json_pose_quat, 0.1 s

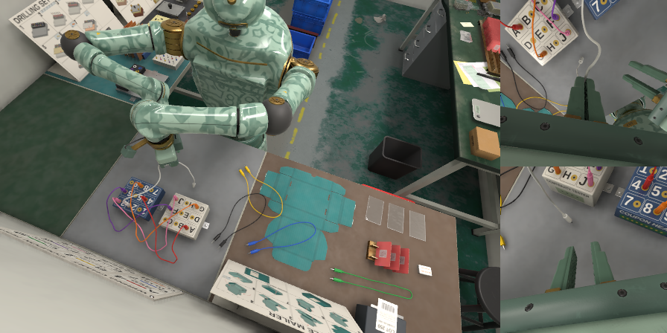R 441 -101 138, 47 37 -80, 62 -79 -1, 21. L 522 -30 240, 0 0 -100, -77 -64 0, 2. Base. Camera 761 273 875, -44 -11 -89, -36 93 6
{"right": {"position": [0.441, -0.101, 0.138], "rotation": [0.106, -0.897, -0.310, -0.296], "gripper": 0.021}, "left": {"position": [0.522, -0.030, 0.240], "rotation": [0.001, 0.905, -0.425, -0.002], "gripper": 0.002}, "base": [0.000, 0.000, 0.000]}

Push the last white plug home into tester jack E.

{"right": {"position": [0.444, -0.062, 0.117], "rotation": [0.122, -0.877, -0.356, -0.299]}, "left": {"gripper": 0.000}}
